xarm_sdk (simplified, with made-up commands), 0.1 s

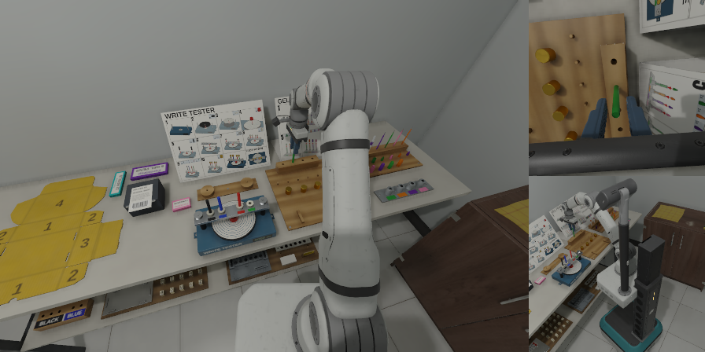R 680 18 979, 0 -1 -100, 96 26 0, 25. Base. Camera 3 150 1544, 68 0 -74, 0 -100 0
arm.set_servo_cartesian([680.2, 18.5, 979.4, -179.8, 0.3, 105.3])
arm.set_gripper_position(196)
base.move(0.0, 0.0, 0.0)

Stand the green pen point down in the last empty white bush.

arm.set_servo_cartesian([680.2, 18.3, 979.8, -180.1, 0.4, 105.3])
arm.set_gripper_position(57)
base.move(-0.2, 0.0, 0.0)
